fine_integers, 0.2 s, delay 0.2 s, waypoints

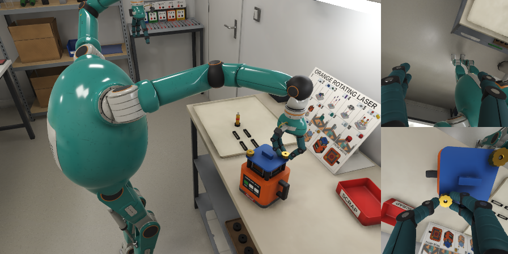R 434 -547 184, 0 0 -100, -21 98 0, 17, tips 0 -17 145, 12 18 146, -12 16 146. L 300 301 391, 0 0 -100, 0 -100 0, 126, tips 0 75 145, 12 -74 147, -12 -74 147. Base. Camera -184 -1015 772, 41 73 -55, 86 -51 -3
43392,-54703,18356,3253,-31245,24,1692,0,-1732,14512,1151,1753,14628,-1151,1588,14632,29973,30050,39072,31404,-2,-17,12610,0,7514,14544,1151,-7407,14654,-1151,-7407,14654,0,0,0

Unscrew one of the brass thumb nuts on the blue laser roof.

43490,-54728,18355,10709,-29534,21,264,0,-765,14122,1152,943,14382,-1152,924,14420,30022,29990,39085,31418,4,0,12610,0,7514,14544,1152,-7407,14654,-1151,-7407,14654,-6,0,0
